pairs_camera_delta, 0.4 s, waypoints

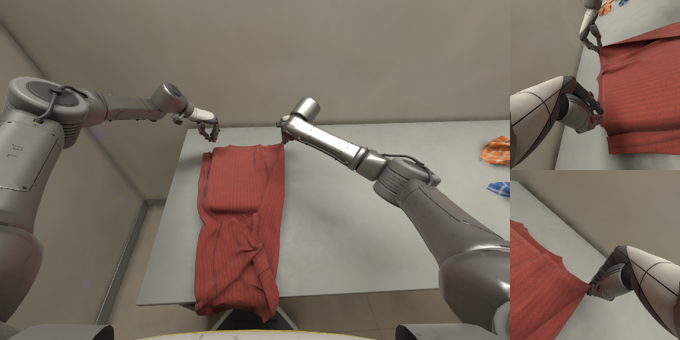R 132 -136 853, 0 66 75, -17 -74 65, 0, tips 17 42 136, 19 55 135, 6 47 133, -11 51 131. L -188 -135 820, 0 66 75, -91 31 -26, 0, tips 18 -46 133, 26 -59 136, 6 -56 135, -11 -59 131. Base. Head 0 49. Camera 1445, 0 -66 -75

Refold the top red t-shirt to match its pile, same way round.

R: position x=-49 y=-25 z=-30 rotation rx=+0.1 ry=-6.2 rz=-7.1 thumb thumb_x=+4 thumb_y=+31 thumb_z=-13 index index_x=+3 index_y=-16 index_z=-7 middle middle_x=+0 middle_y=-2 middle_z=-1 ring ring_x=+0 ring_y=+0 ring_z=+0 | L: position x=-34 y=+14 z=+14 rotation rx=+0.0 ry=-16.3 rz=-19.1 grip=+39 thumb thumb_x=-4 thumb_y=+22 thumb_z=+1 index index_x=-1 index_y=-19 index_z=-1 middle middle_x=-1 middle_y=-22 middle_z=+1 ring ring_x=+0 ring_y=-19 ring_z=+0 | base forward=+0 left=+0 turn_left=+0.0 | head pan=+0.1 tilt=+0.0
